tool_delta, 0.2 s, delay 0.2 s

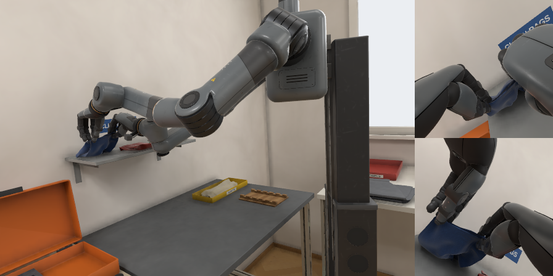R -365 94 1060, -68 54 50, -42 -84 33, 0, tips 17 38 123, 24 55 126, 6 54 125, -13 48 121. L -414 95 991, -27 92 29, 72 39 -58, 0, tips 15 -37 124, 24 -51 125, 6 -52 125, -13 -48 121. Base. Camera 502, -1 13 99, 100 8 0

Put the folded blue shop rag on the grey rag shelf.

R500491495500500500500t504530485i499480490m500490494r500500500 L500510501501500501500t506467485i498518491m500510495r500500500 B500500500
